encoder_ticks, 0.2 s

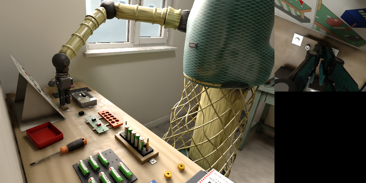R joints 99 32 47 81 -74 -53 -158, 847 -248 35, 1 0 -100, 33 -94 0, 8. Torso joints 750. Base. Camera 872 729 484, -41 -83 -38, -91 42 6
3171,2414,2580,2967,1204,1439,245,8,750,0,0,2048

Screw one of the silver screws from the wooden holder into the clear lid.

3171,2414,2580,2967,1205,1439,245,0,750,0,0,2048
